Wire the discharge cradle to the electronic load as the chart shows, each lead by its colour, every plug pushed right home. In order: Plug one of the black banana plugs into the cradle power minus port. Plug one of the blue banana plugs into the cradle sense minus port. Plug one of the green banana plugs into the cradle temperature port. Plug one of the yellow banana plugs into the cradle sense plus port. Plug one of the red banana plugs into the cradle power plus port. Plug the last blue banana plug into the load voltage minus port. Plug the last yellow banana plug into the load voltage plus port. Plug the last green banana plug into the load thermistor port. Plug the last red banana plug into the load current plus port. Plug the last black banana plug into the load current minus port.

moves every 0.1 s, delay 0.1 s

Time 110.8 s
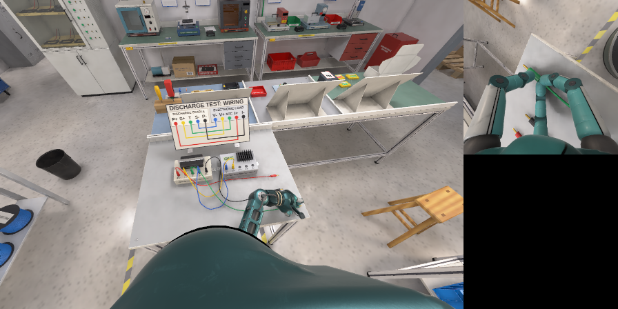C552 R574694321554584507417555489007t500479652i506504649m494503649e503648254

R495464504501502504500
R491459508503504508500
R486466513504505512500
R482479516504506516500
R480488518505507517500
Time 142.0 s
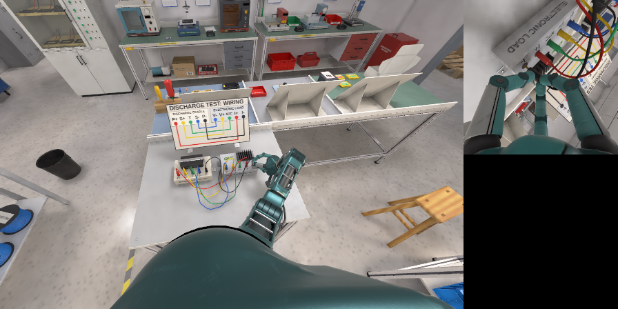C552 R531674373434549557462413531007t500480652i506504651m494504650e527630290

R500510501
R500512500
R499514499
R499516500i494496497
R500513501
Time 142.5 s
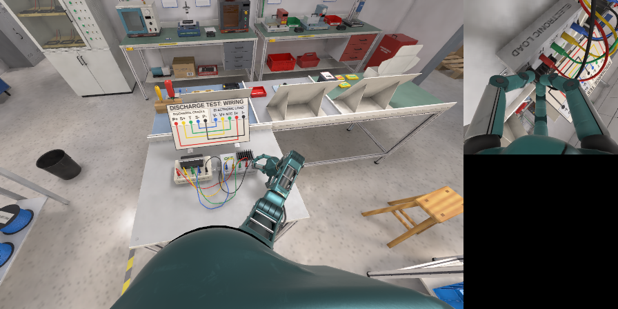C552 R531677374434549557462413531007t500480652i506504651m494504650e528630291

hold
hold
hold
R499511500t500502500i497498498m504498497
R500506500499500500500t500500501i513508502m486508503
R500501500t500499500i515509502m484509503
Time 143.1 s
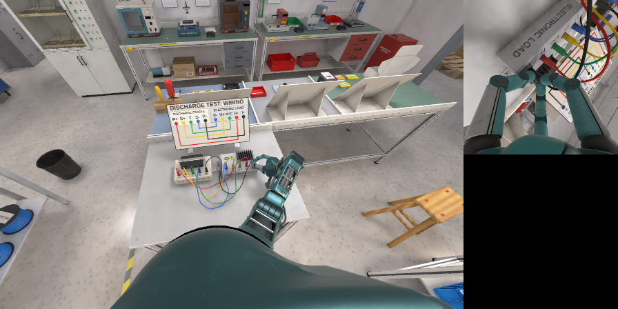C552 R531677374434548557462412530007t500480652i507504651m493504650e528629291

R499499500500500500500t500499500i516509502m483510503
Ri506503501m495503501
Ri499499500m502499500
Ri496498500
hold
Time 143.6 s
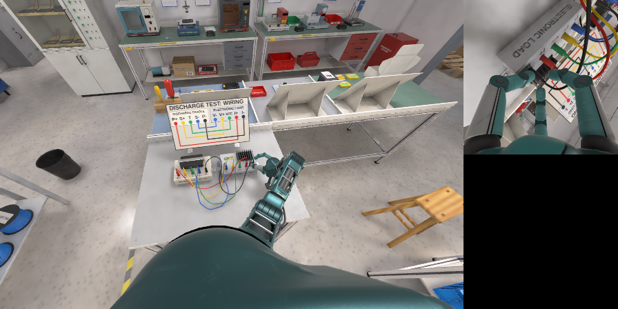C552 R531677373434548557462412530029t500479652i520512653m480512653e527630289

Ri498499500
R500500501
hold
R504498496t500494500i505503500m496503500
R512495489t500489500i510506500m491505500
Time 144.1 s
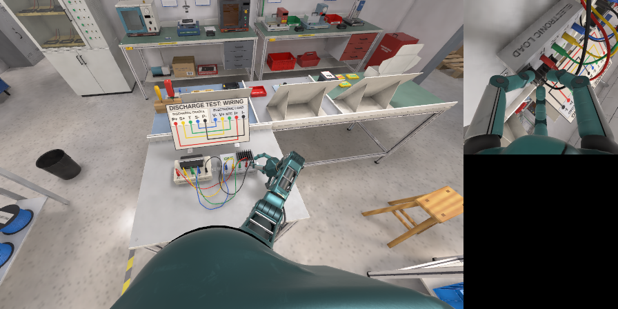C552 R531677373434548557462412530025t500479652i518510653m482511653e527630289

R520489483t500488500i510506500m490506500
R526481478
R526475477500501497500
R522472479499502492500
R516475484499502487500
